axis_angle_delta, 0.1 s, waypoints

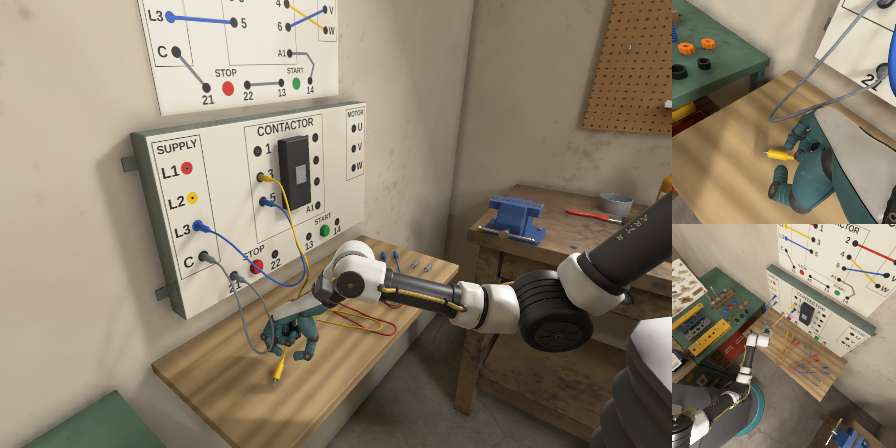R 577 -275 44, 7 34 -94, 98 -21 0, 11, tips 17 29 107, 17 66 108, 7 44 74, -10 40 66, -21 39 60. Base. Camera 426 229 549, 10 -91 -41, -99 -10 -2

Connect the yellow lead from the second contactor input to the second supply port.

position: 1.5 -0.3 -2.5; rotation: -0.02 0.05 1.00 4.5; thumb: 0.0 0.0 0.0; index: -0.1 0.0 0.0; middle: 0.0 0.0 0.0; ring: 0.0 0.1 -0.1; little: 0.1 0.0 -0.1
base: 0.0 0.0 0.0
